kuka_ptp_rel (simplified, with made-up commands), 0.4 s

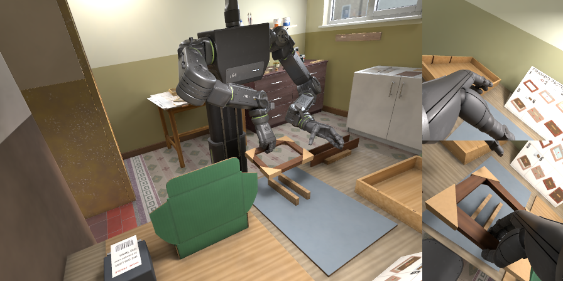R joints 81 27 -122 128 44 -72 119, 310 -48 993, -37 7 -93, 93 -4 -38, 15, tips 13 25 104, 20 53 105, 5 52 105, -9 36 47, -18 35 42. L joints 13 36 -60 114 136 58 -20, 484 79 1039, 69 -64 -35, -68 -73 0, 81, tips 12 10 103, 18 -88 105, 3 -90 105, -11 -90 102, -24 -87 86. Torso joints 918. Base. Camera 952 -563 1442, -83 36 -43, 45 88 -13

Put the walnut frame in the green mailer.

R: GRIP(0.0)
SET_base({forward -1.4, left -5.7, turn_left -0.19})
